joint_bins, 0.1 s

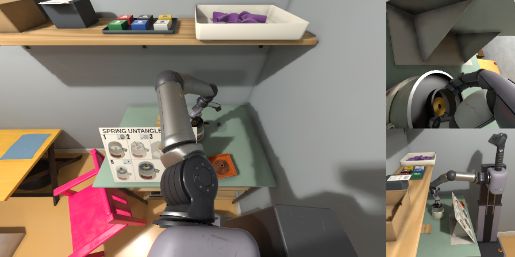R joints 129 62 -84 80 -108 89 7, 84 -573 130, 3 -9 -100, 81 59 -3, 45, tips 13 11 104, 20 68 105, 6 69 106, -9 37 47. Torso joints 827. Base. Head -86 52. Camera 55 -79 694, 5 -62 -79, -100 -7 0

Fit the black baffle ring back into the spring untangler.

128 129 129 127 128 128 133 94 128 128 128 128 128 128 128 128 128 128 128 128 128 128 128 128 128 128
